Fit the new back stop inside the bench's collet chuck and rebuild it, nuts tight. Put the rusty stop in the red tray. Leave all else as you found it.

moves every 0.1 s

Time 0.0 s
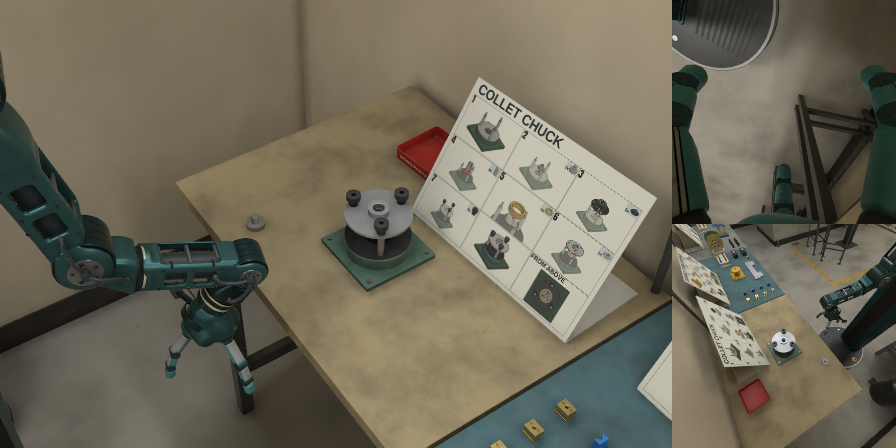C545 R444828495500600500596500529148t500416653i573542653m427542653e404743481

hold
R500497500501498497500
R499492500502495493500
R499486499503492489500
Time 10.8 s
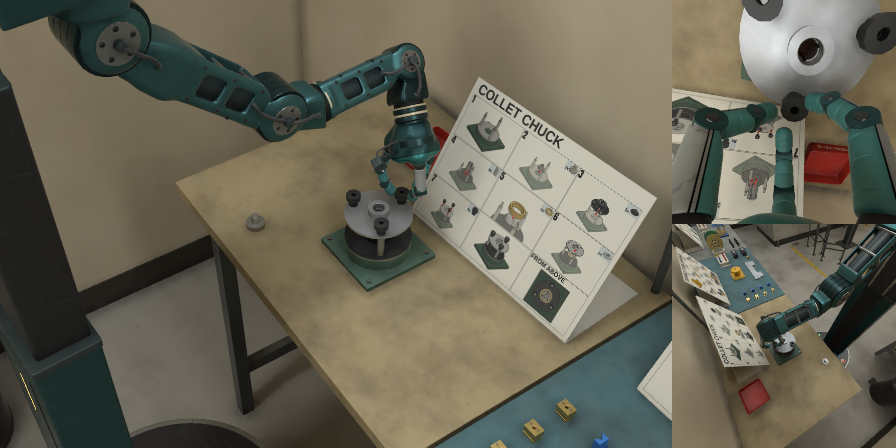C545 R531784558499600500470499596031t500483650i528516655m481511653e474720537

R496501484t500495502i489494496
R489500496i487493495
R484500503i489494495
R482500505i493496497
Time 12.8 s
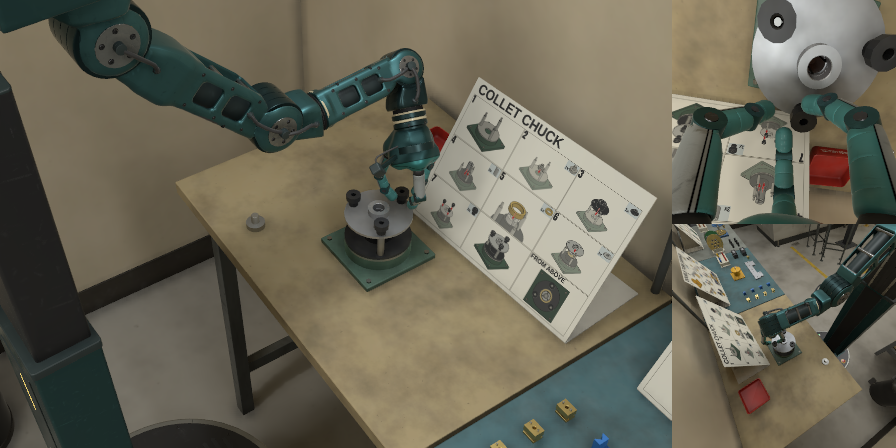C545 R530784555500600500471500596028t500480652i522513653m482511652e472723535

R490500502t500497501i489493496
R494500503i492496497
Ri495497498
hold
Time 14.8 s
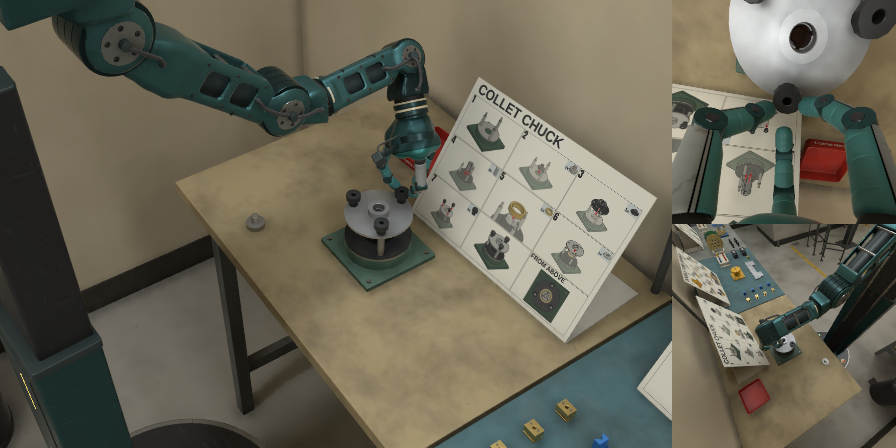C545 R532784563500600500470500596026t500481651i521512653m483510652e474719539

R503500477t500502499
R501500477t500496501i493496498
R495501486t500495502i489493497
R488501497t500495502i487493496
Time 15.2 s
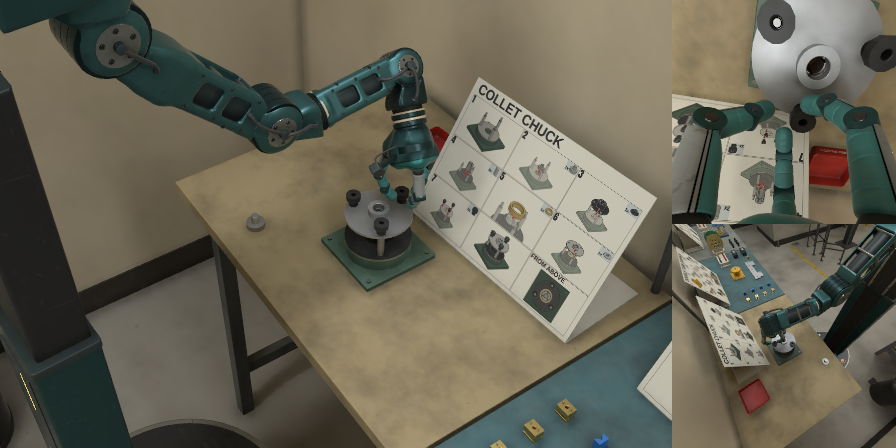C545 R530784555500600500471499596028t500480652i522513654m482511652e471723535

R484500503i489494496
R481500505
R477501508
R479502510i503502501m508496498
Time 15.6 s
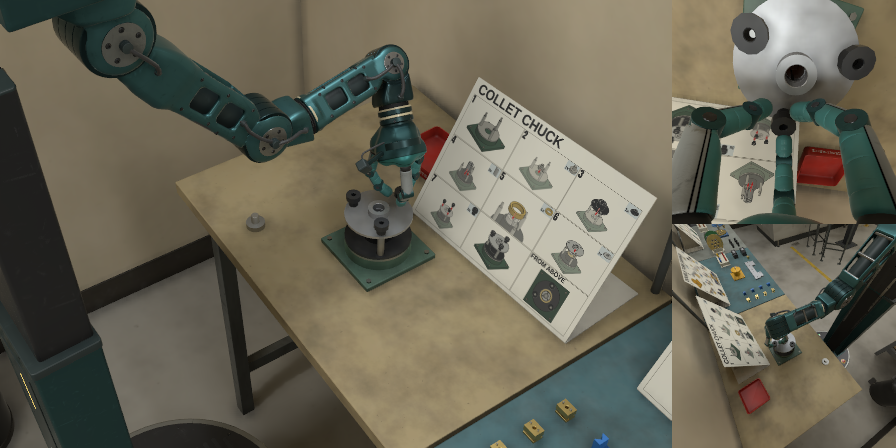C545 R525784557501600501471500596031t500478653i514508650m471516655e466727534

R491502512i505503502m512493497
R504501512m514492496
R511500513m511494496
R513500513m502499499
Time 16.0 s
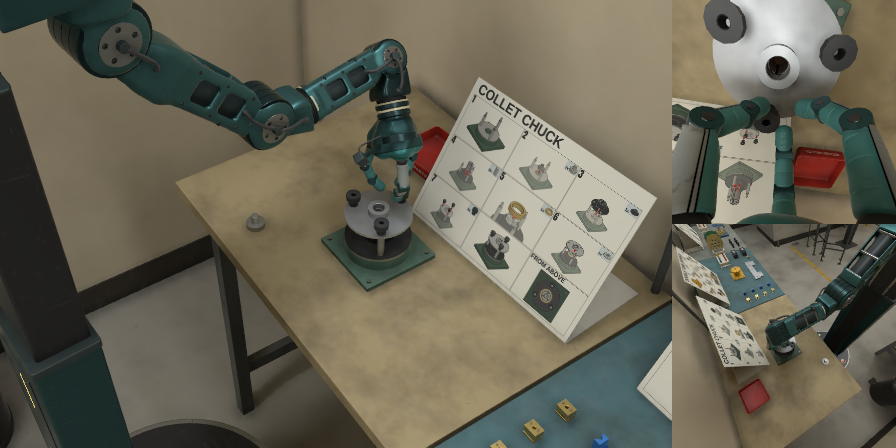C545 R524784562499600499471501596027t500473654i518511652m485509651e468724538

R518500515t500503499m498501500
R520500513t500508497m496502501
R516501503t500513496m497502501
R509501492t500515496
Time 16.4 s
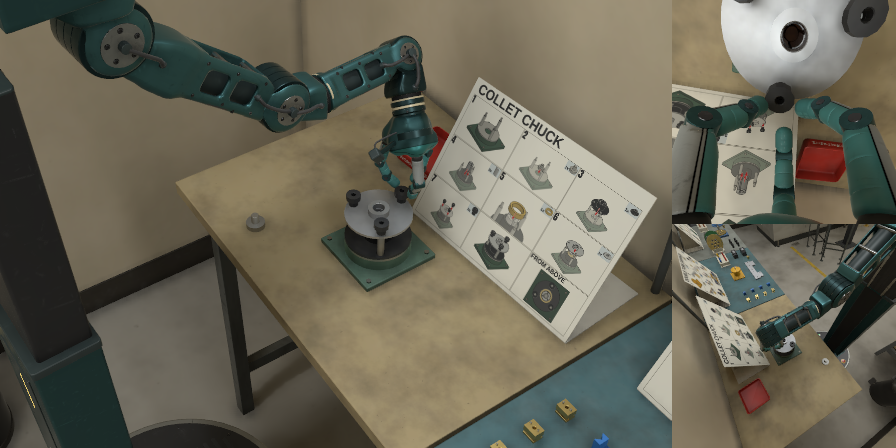C545 R531784564500600500471500596028t500476653i518511652m482511652e474717541

R505500485t500511497
R504499482
R503500477t500502499
R502500476t500496501i493496498
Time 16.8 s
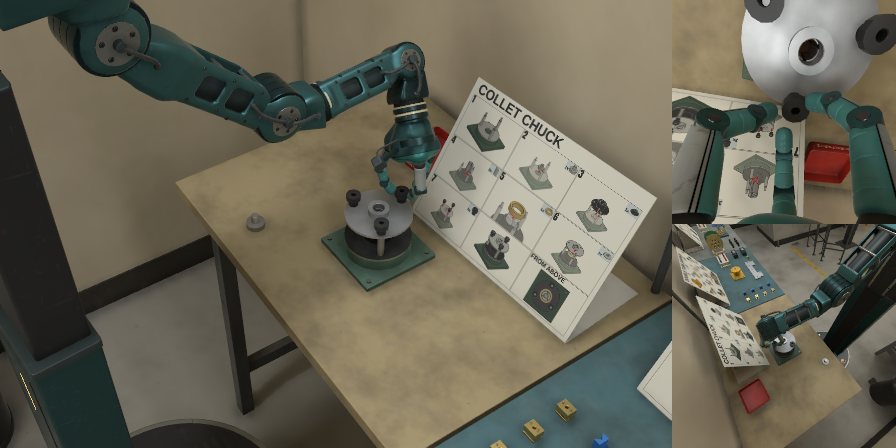C545 R531784558499600500470500595030t500484651i528516655m481511652e473720537

R498498482t500495502i488493497
R494495493t500495502i487493496
R493493504i489494496
R493493511t500499500i498499499
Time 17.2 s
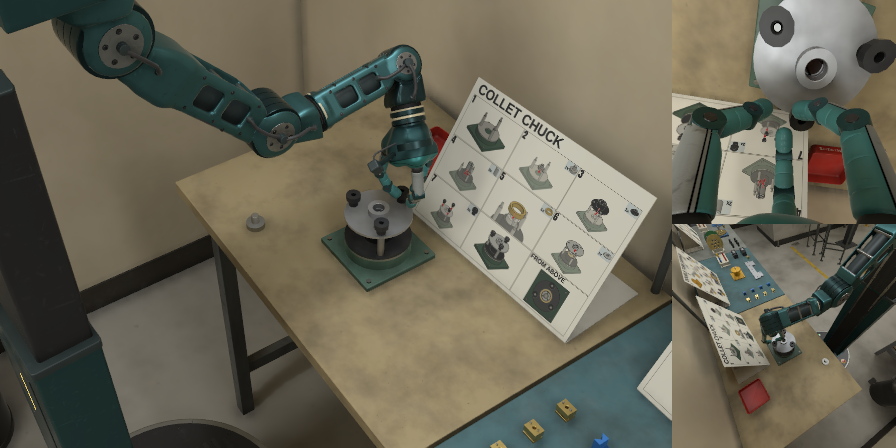C545 R529782555500600500470500596024t500478653i515509651m481511652e470725534

R494495515i503501501
R495498514
Ri503502501
R500500502
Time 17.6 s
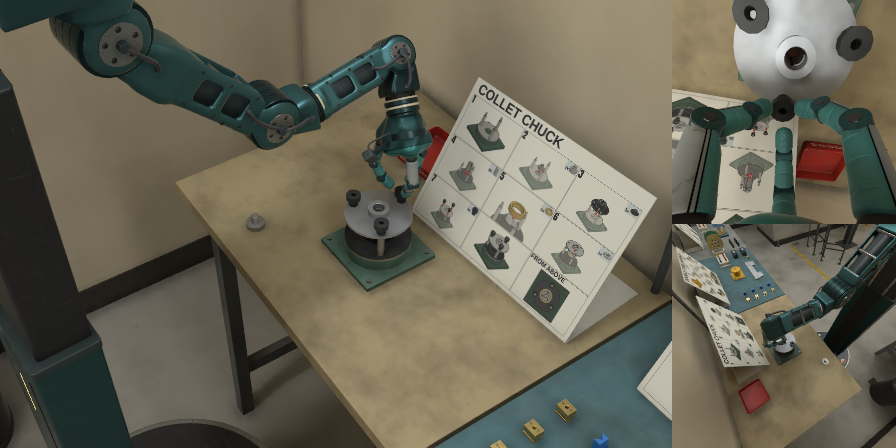C545 R528781560500600500470500596026t500478652i518511652m481511652e470723537

hold
R500500500
R500501500
R500504500
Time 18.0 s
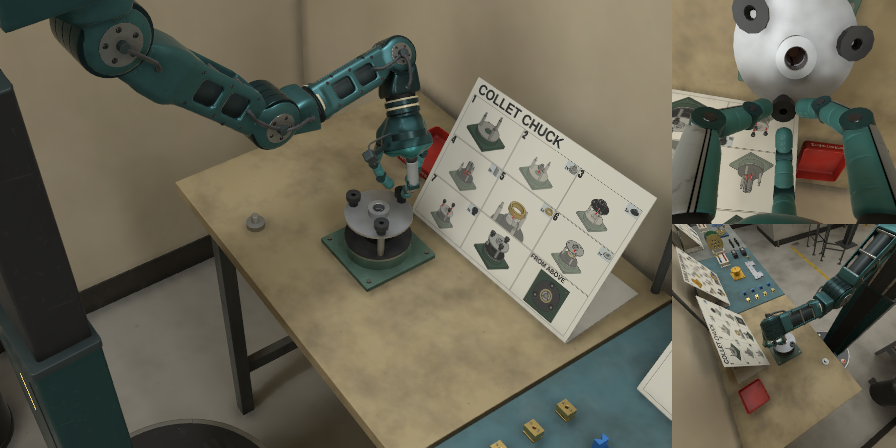C545 R528781560500600500470500596027t500478652i519511652m481511652e470723537

R500507500
R500508500
R503506500
R511503498
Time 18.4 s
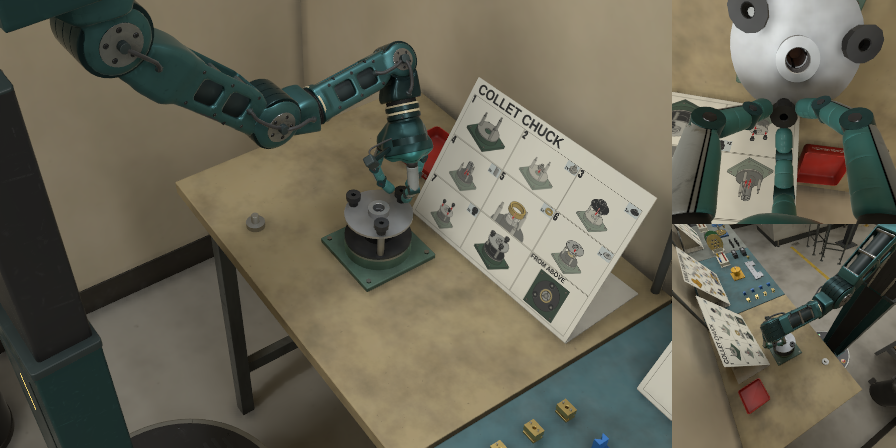C545 R528784560500600500470500596027t500478652i519511652m481511652e470723537

R516500495
R512499488
R505500484i492496498
R494502489i488493496
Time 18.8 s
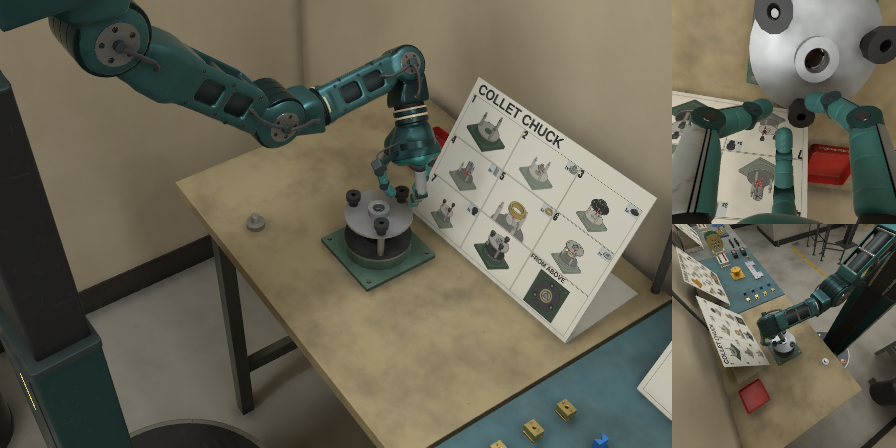C545 R531784557499600500470500596034t500478652i528516655m481511652e473722536

R487501497i487492496
R483500502i489493496
R482500504i493496497
R479501507i498499499m504498499
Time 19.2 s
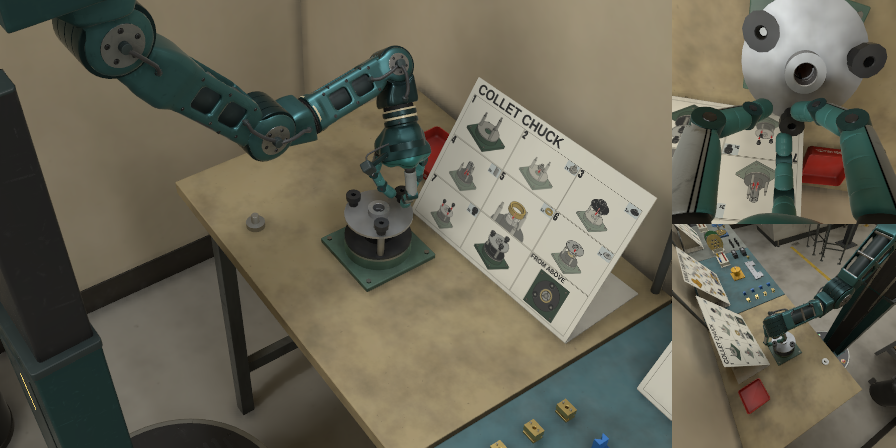C545 R527783556501600501471500596029t500478652i515508651m474515654e468726534

R478501510i503502502m508495498
R486498511i505503502m513493496
R496495510m514492495
R506492504m511494496
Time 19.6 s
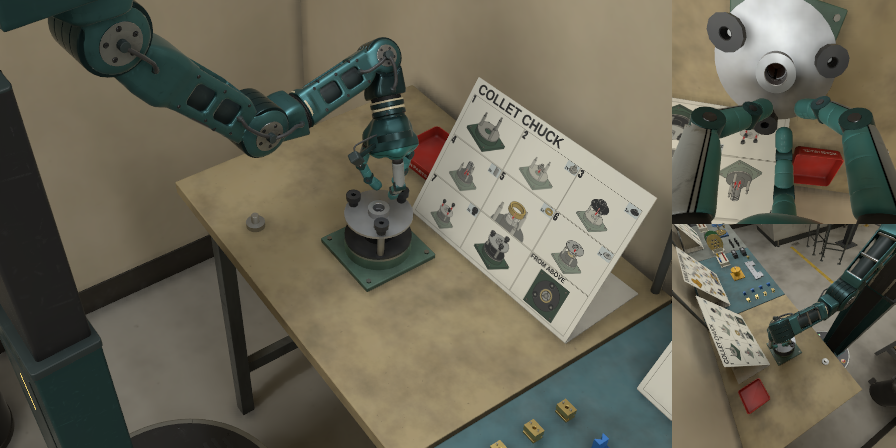C545 R522782561500600500470500596025t500478652i518511652m483510651e466727536

R511493499m502499500
R515496497m497502501
R514502497500502500500m496502502
R508508499500508500500m497502501
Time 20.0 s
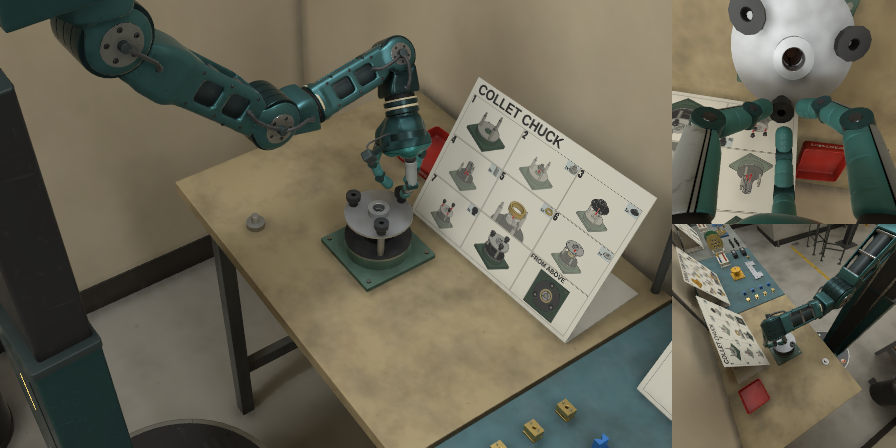C545 R528782560500600500473500596026t500478652i519511652m482510652e470723537

R502512499500513500500
R500510500500516499500
R500507500500515500500
R500504500500509500500
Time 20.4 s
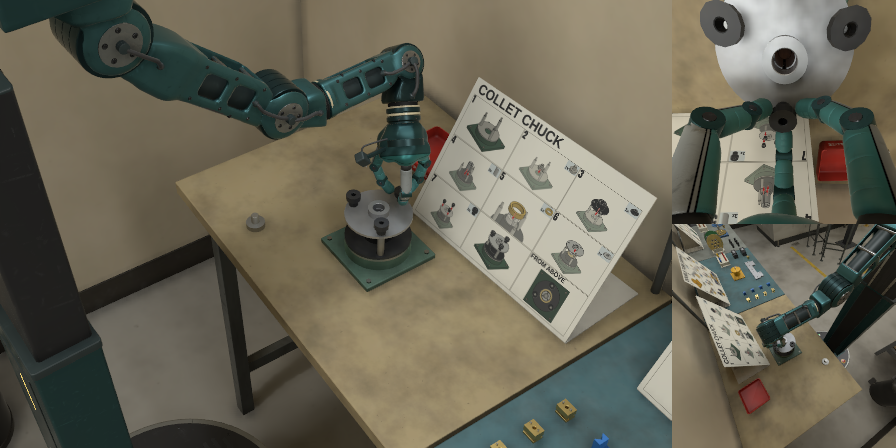C545 R528785560500600500493500600027t500478652i519511652m481511652e474719539

hold
R500500500
hold
hold
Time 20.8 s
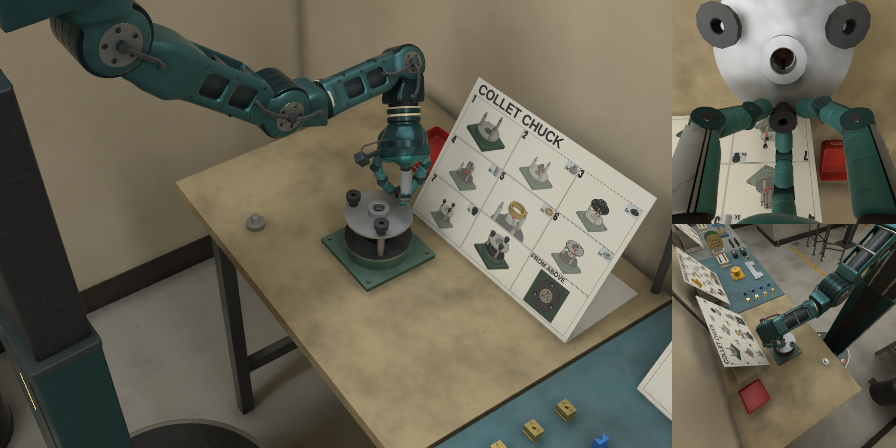C545 R528786560500600500494500600027t500478652i519511652m481511652e474719539

Rt500501500m501500500
R500500500t500505500i496498500m504498500
hold
Rt500499500i496498500m502499500
Rt500504498i496498498m505497498
Rt500510495i490494494m511493494
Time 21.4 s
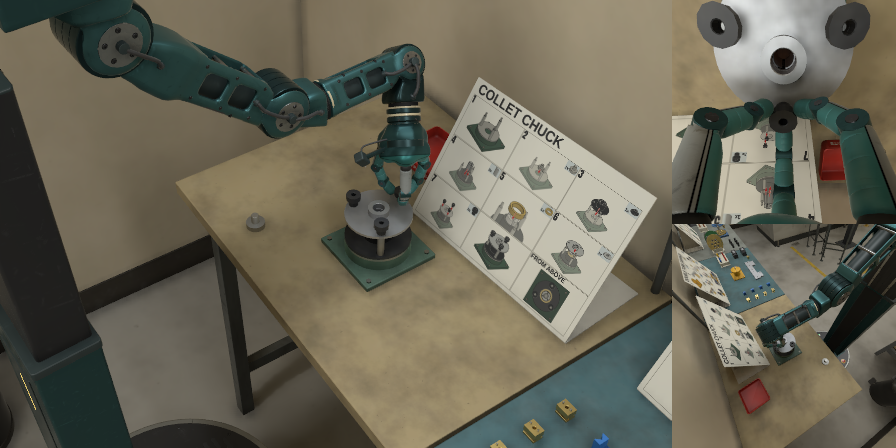C545 R528785560500600500494500600023t500480653i517510653m483510653e474719539

Rt500515493i485491491m517490490
R500500500500486500500
R500500501500465500500t500513494
R500499501500452500500
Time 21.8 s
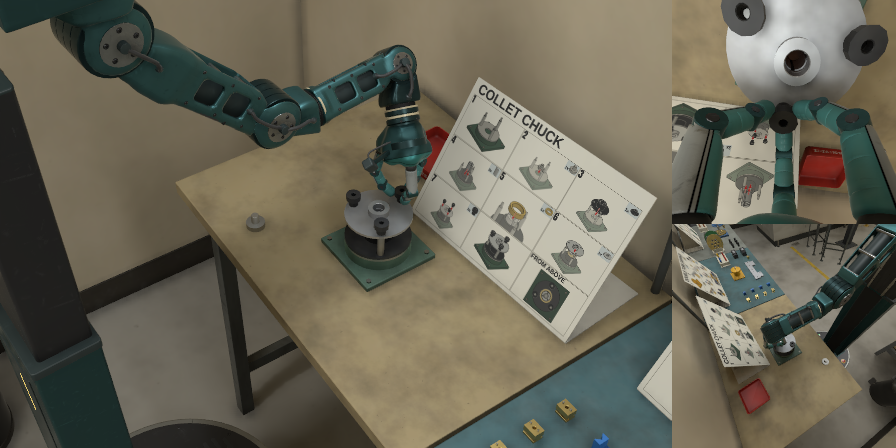C545 R528786560500600500463500593021t500481652i516509652m484509652e470723537

R500499501500449500500
R500499501500448500500
R500499501500448499500
R500499501501448499500
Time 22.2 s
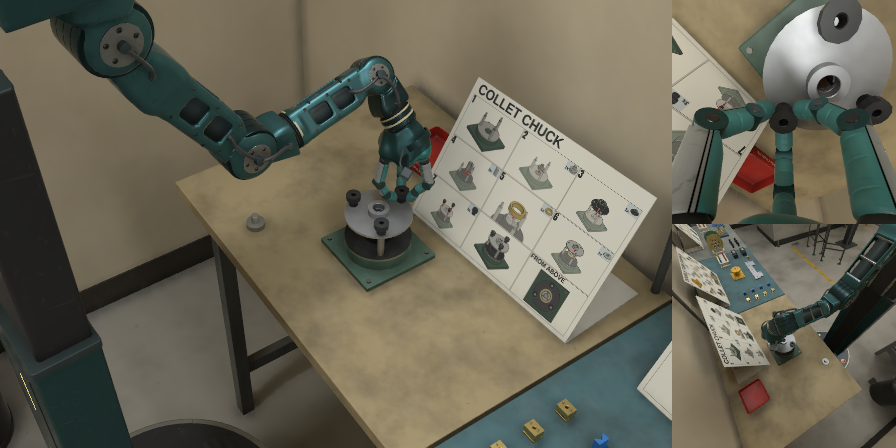C545 R528786560500600500410500544021t500481652i516509652m484509652e461732529

R499499501501449500500
R499499501500449500500
R499500500500450500500
R500499501501463499500
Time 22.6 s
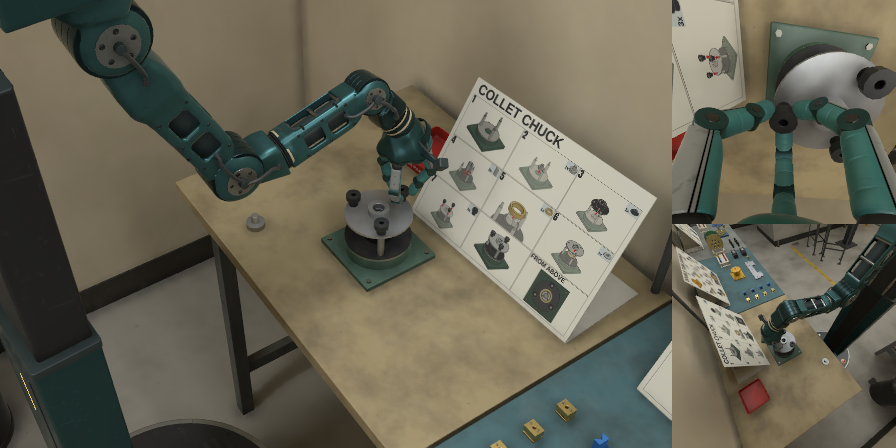C545 R528785560500600499403500474021t500481652i516509652m484510652e456737522

R500498501501483500500
R499498500
hold
hold
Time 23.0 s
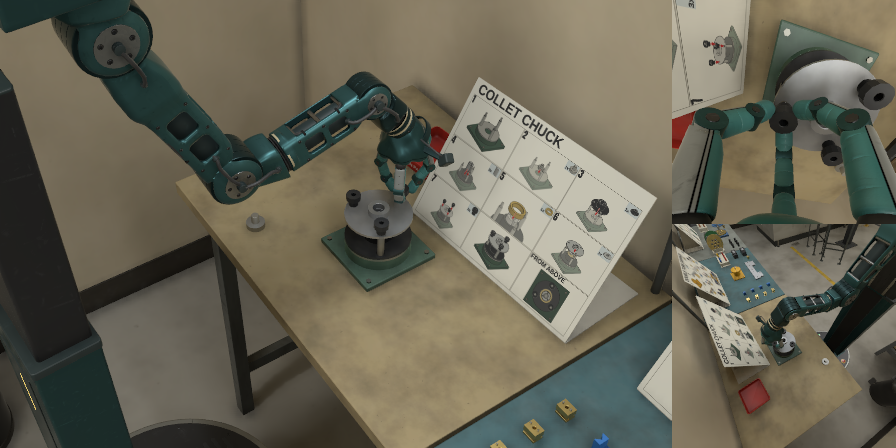C545 R528785560500600500406500467021t500481652i516509652m483510652e455738521

R499488500500500500500
R498477502500501500500
R493475511500505500500
R486481521500511500500
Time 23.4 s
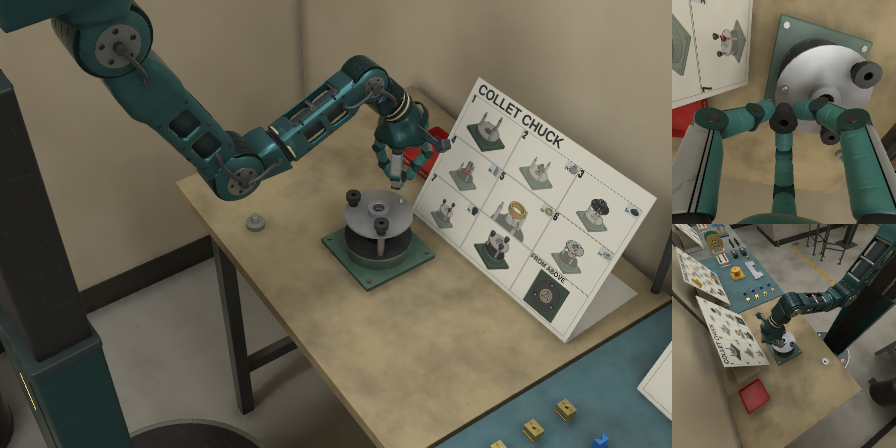C545 R527778562500600500405500469021t500481652i516509652m483510652e456737522

R480490530500515500500
R477499535500518500500
R477506536499519500500
R478511535499518500500
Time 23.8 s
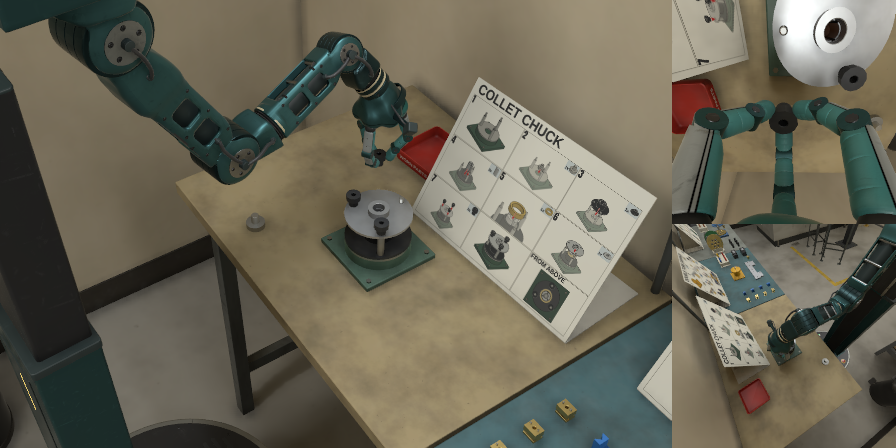C545 R518776575500600500400500493021t500481652i516509652m483510652e453735530

R479521532500516501500
R480533530501514501500
R482540527501513500500
R484544525500512500500m516489491
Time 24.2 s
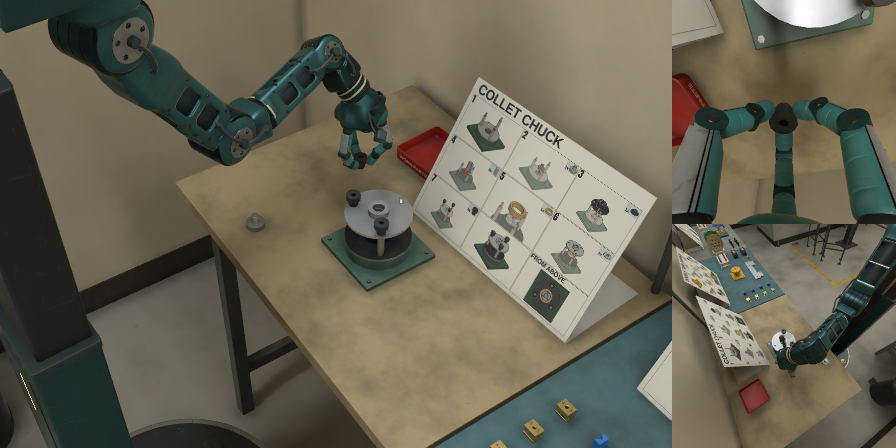C545 R508791589500600500401500517021t500481652i516509652m483510652e452733538

R487546521500510500500m516489491
R490545516500508500500m516489491
R493536508m516489491
R497525503m516489491
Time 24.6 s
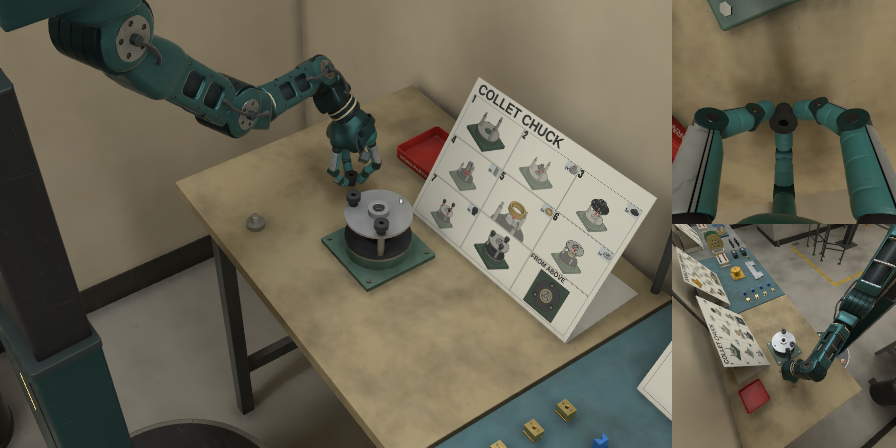C545 R505808594499600499403500526021t500481652i516509652m483510652e454726547

R500517499m516489491
R500512499m516489491
R500506499m516489491
Rm516489491
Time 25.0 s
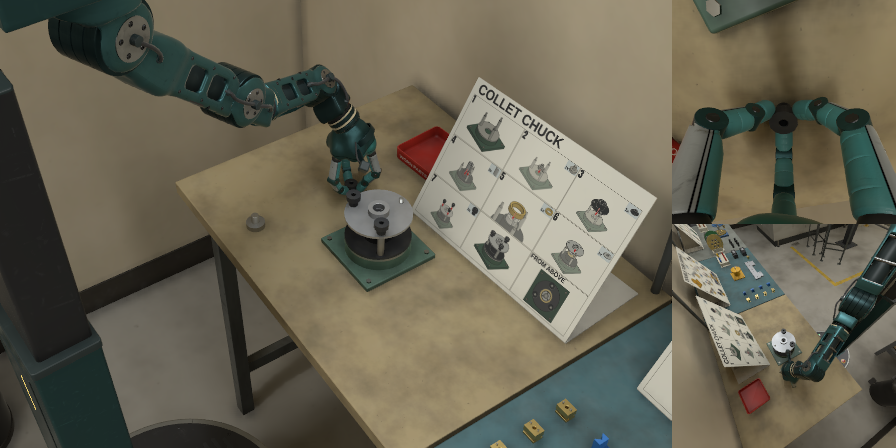C545 R505812594500600499403500526021t500481652i516509652m483510652e456723550

R500500500m516489491
R500500500m516489491
Rm516489491
Rm516489491
Rt500509496i489494494m512491493
Rt500503499i496498498m504497498
Rt500499500i501500500m499500500
Rt500499500
Rt500498500i501501500m499501500
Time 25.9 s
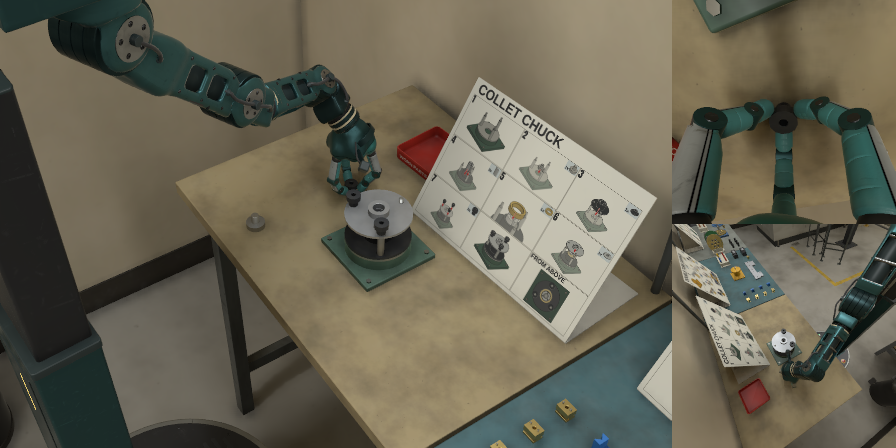C545 R505812594500600500403500526025t500479652i518510652m482511653e456723550

Rt500498500i502501500m498501500
Rt500497500i503502500m497502500
hold
Rt500498500
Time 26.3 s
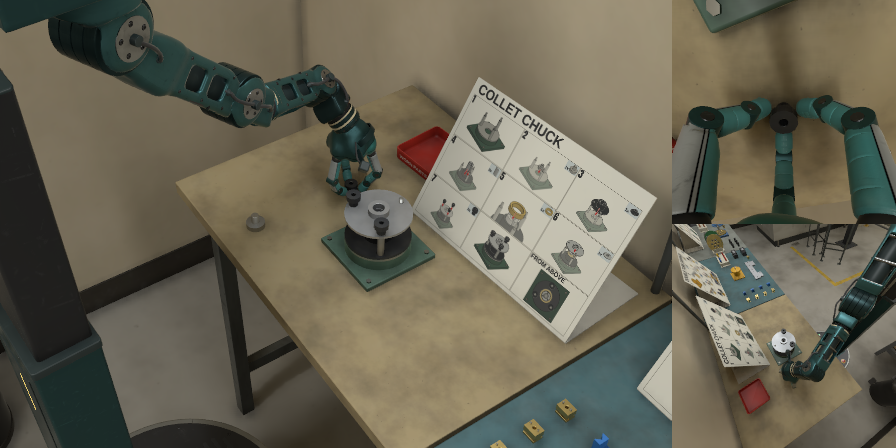C545 R505812594500600500403500526031t500476652i520512652m479512653e456723550

Ri501501500
Rt500499500
hold
R500498500
R500489500i501500500
R500477499500501500500
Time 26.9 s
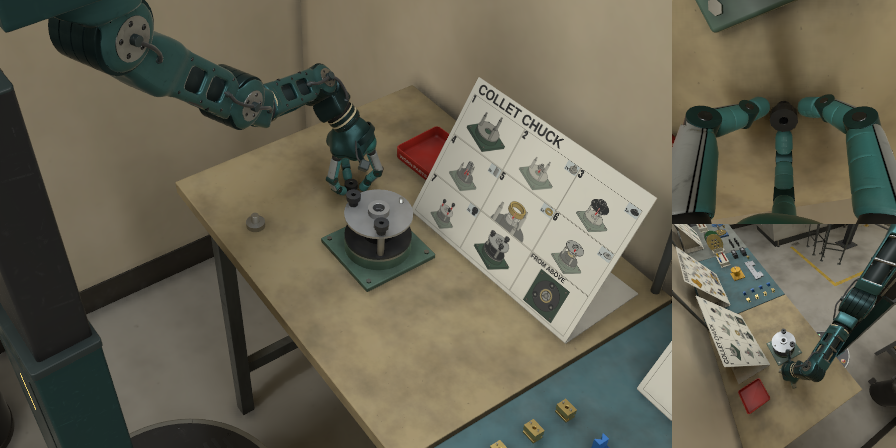C545 R505810594500600500403500526033t500475652i521512652m479512653e455724549

R500464492500504499500
R500456484500508500500
R500454476500511500500
R500455472500514501500
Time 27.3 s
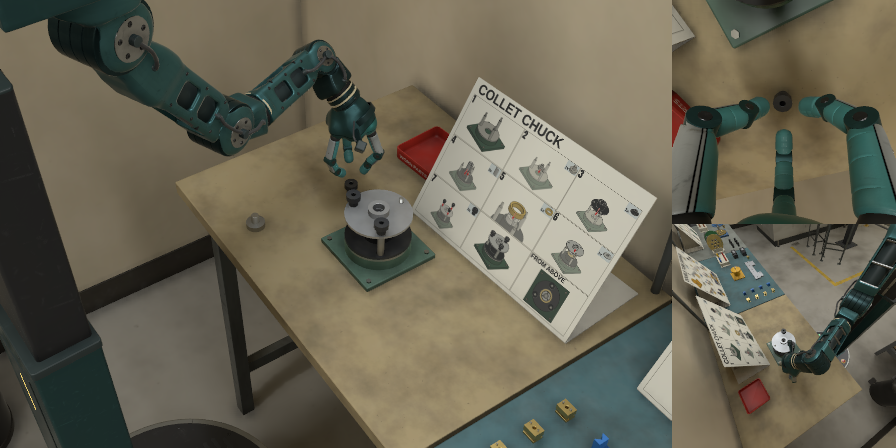C545 R505796590500600500406500533033t500475652i522513652m478512653e451732540

R500460468500516501500
R501467465499517501500
R500479464499518500500
R501489465499518500500
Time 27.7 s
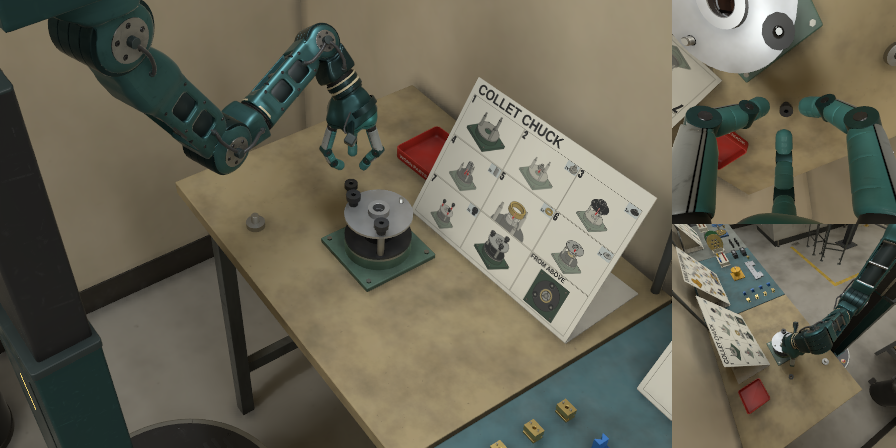C545 R505779575500600501417500556033t500475652i522513652m478512653e450735534

R501498465499518501500
R501501467499518501500
R500505472499515500500
R500507479499511500500
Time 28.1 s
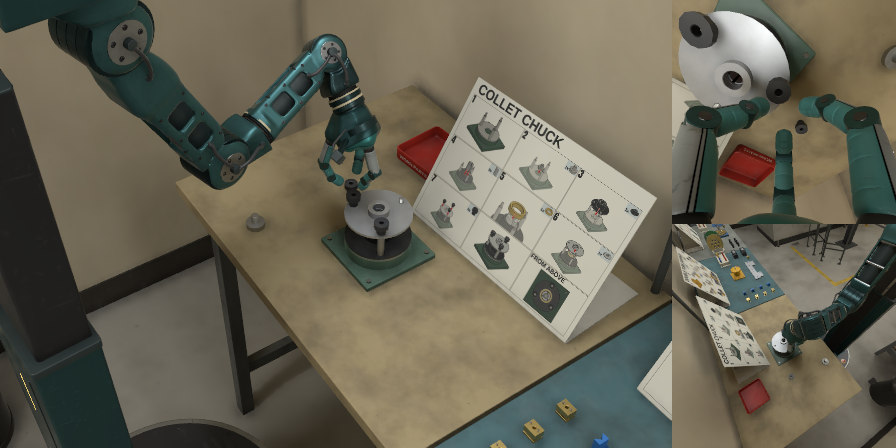C545 R505779563500600501432500573033t500475652i522513652m478512653e449738528

R500505488
R500502496
R500500500500500500500
hold
R500501500t500503500i498499500m503498500
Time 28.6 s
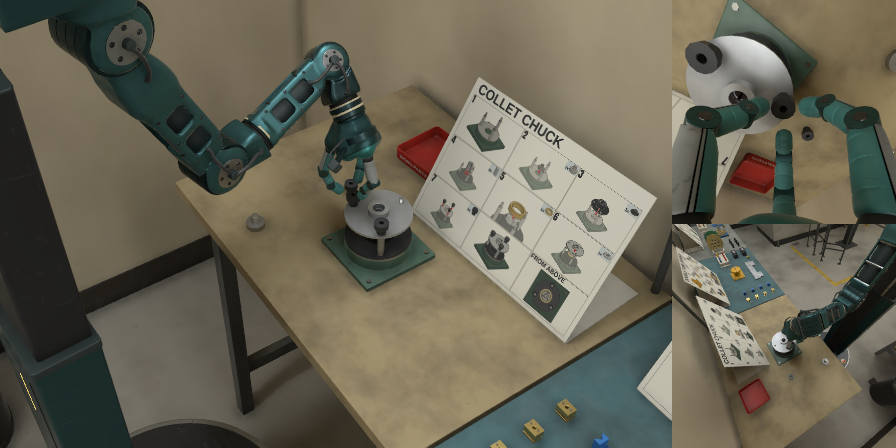C545 R505781559500600500437500578033t500475652i522513652m478512653e449738527

R500506500t500502500m503498499
R500510500t500506498i493496498m508495497
R500510500t500501500i500500501m501500500
R502507501t500504498i495497498m505497498
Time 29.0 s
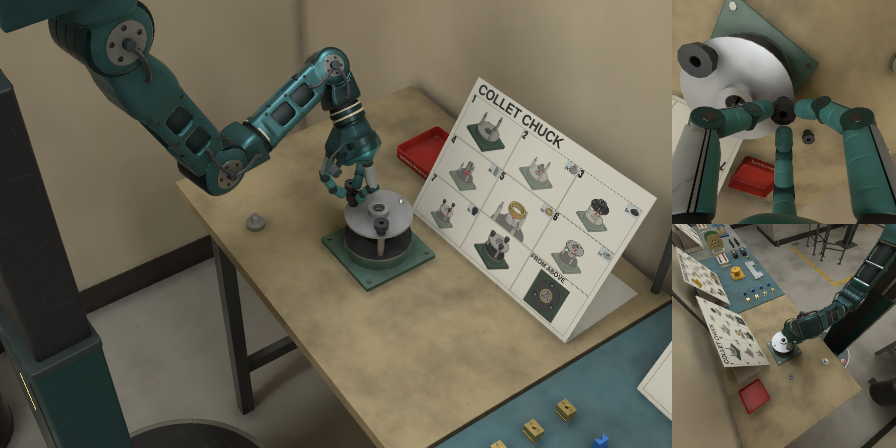C545 R505784559500600500437500578024t500479652i518510651m484509651e448738526

R509504502t500499501i501501501m497502501
R516502502t500499501m497502502
R517500496m496502502
R513501488m499501501
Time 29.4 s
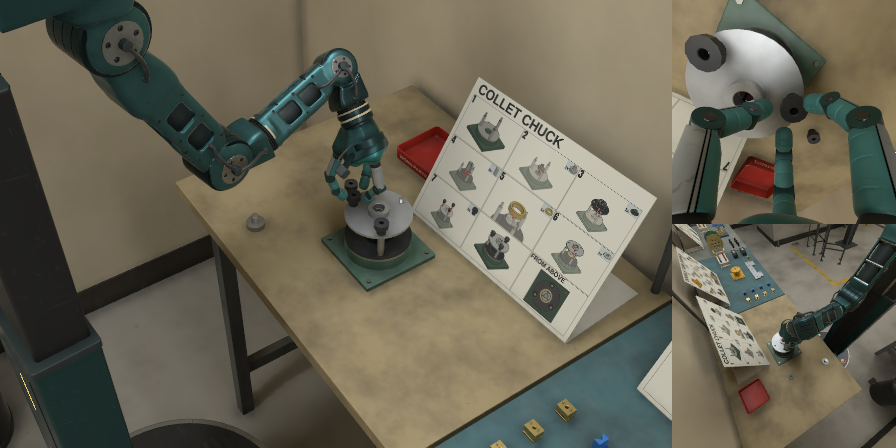C545 R509784559499600500437499578034t500478652i528516655m481511653e451737528

R502502488i490494498
R491501493i487493497
R484500496i488493496
R482499496i491495497
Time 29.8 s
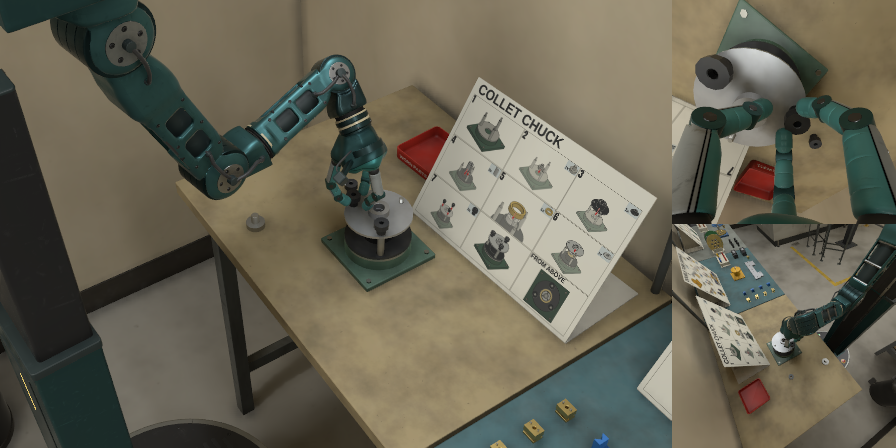C545 R508785555500600500437500578029t500478653i520511653m480512653e448739524

R479500498i496497498
R477501501i502501501m508495497
R486501507i505503502m512493496
R498500512i505503501m514492495
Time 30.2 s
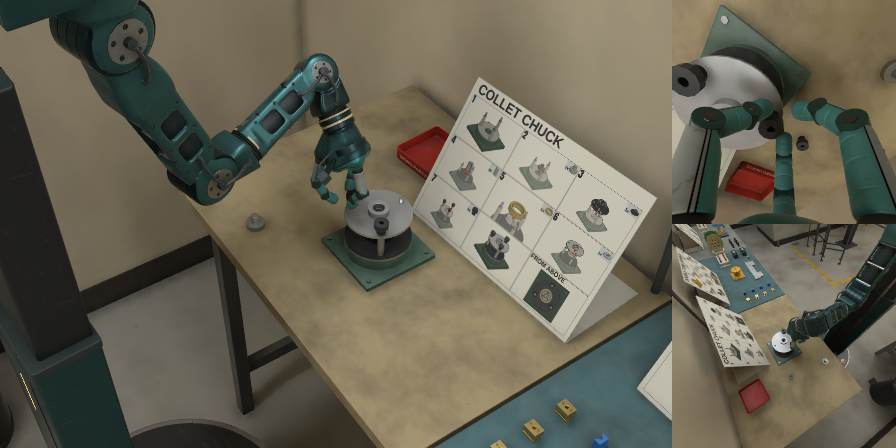C545 R501785556500600500437500578030t500478653i515509652m474515655e444740523

R505499515m511494496
R507500517m507496497
R511500520m503498499
R513500521t500507497m497502501
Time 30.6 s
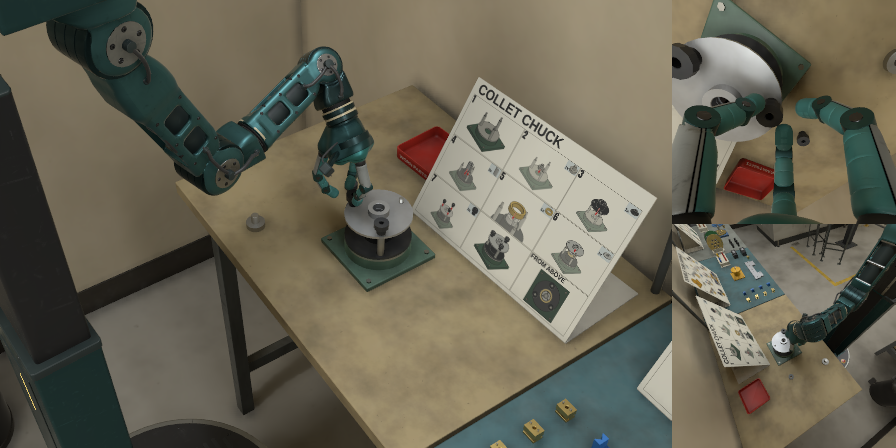C545 R503784561500600499438501578029t500469655i519511652m487508650e448738528

R513501511t500512496m495503502
R511501498t500515495m495503502
R510500489t500512496
R510499486t500507498
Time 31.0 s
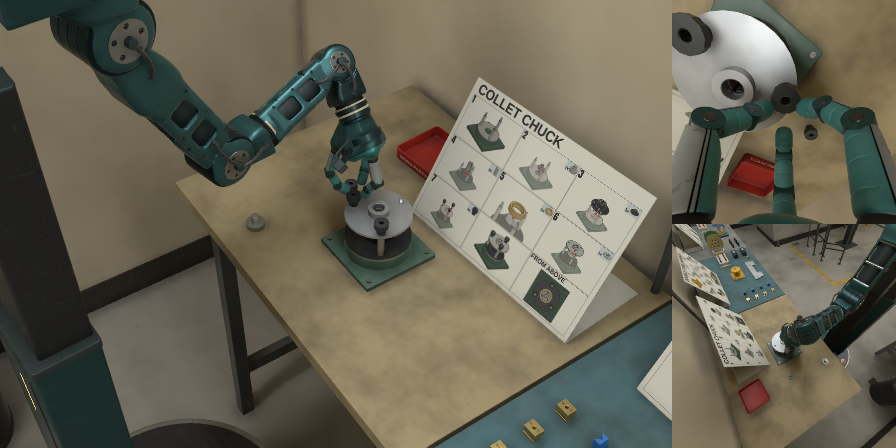C545 R508785563500600500437500578026t500480651i520511652m482510652e451737529

R511499481t500502500i498499500
R510500479t500496502i493496499
R502500484t500494502i489493497
R491500492i487492496
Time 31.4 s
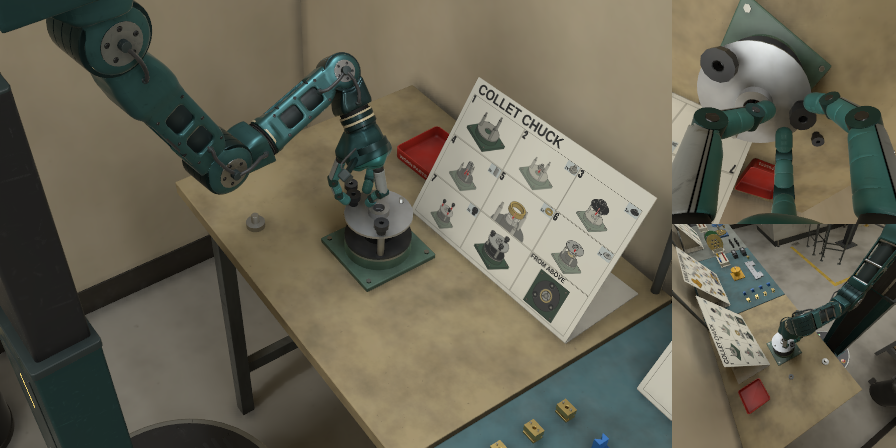C545 R510785556500600500437500578031t500482651i527516655m482511652e451738526

R484500496i488493496
R482500498i492495497
R478501499i497498498
R477502501i503502501m507496498
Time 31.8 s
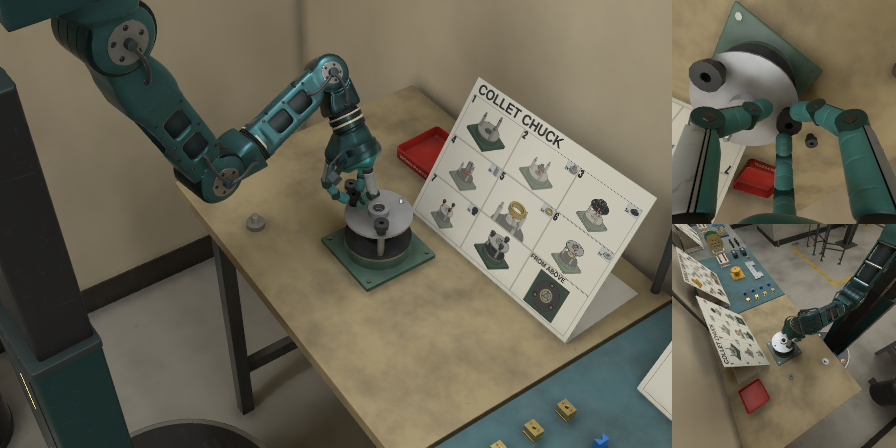C545 R504784555501600501437500578030t500478652i513508650m472516655e446740523

R485502506i505503502m511494497
R498501512m513492496
R505500516m511494496
R507500517m507496497
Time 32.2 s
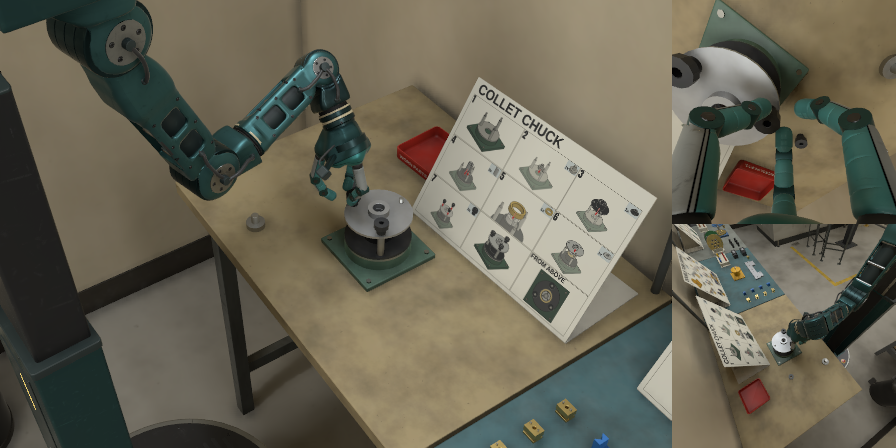C545 R501785559500600499437500578026t500475653i518510652m484509652e446739526

R510500520m502499499
R513500521t500508498m497502501
R513501511t500513497m495503502
R511502498t500515496
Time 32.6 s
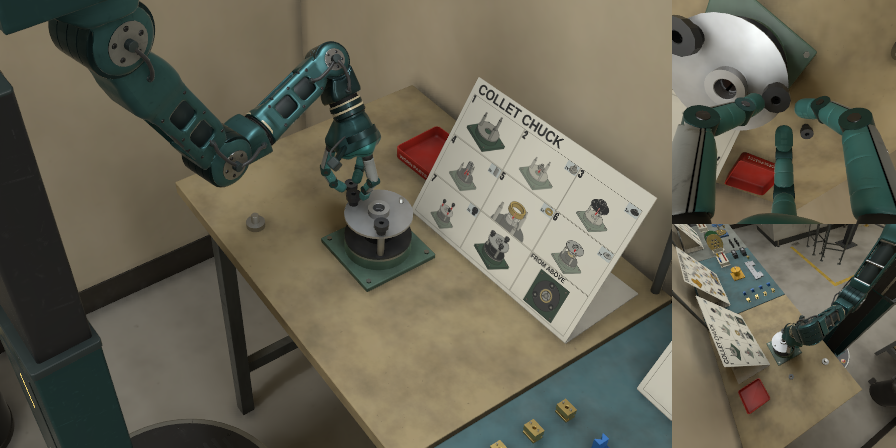C545 R506784564500600500437500578028t500473654i518510652m484509651e450737530

R510500489t500512496
R510499486
R511499481t500502499
R510500478t500496502
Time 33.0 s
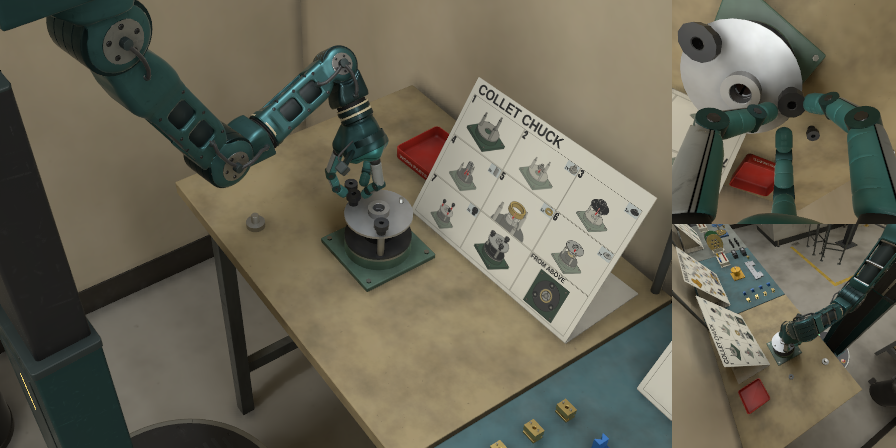C545 R508784561500600500437499578029t500484650i526515655m482511652e452737528

R502501483t500495502i489494496
R493500492t500495501i487492495
R491500498i489493496
R494500501t500499500i492496497
